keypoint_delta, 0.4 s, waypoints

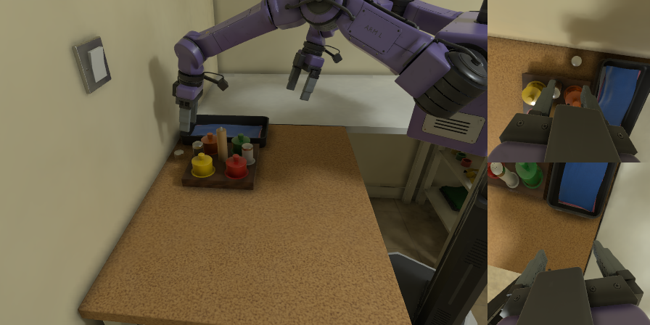R 169 369 986, -30 95 -10, -31 0 95, 92. L -174 397 829, -19 98 3, 17 0 99, 51. Base. Camera 532, -1 55 84, 100 3 0

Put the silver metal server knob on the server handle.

R500500500 L466562520482495506479496507 B500500500
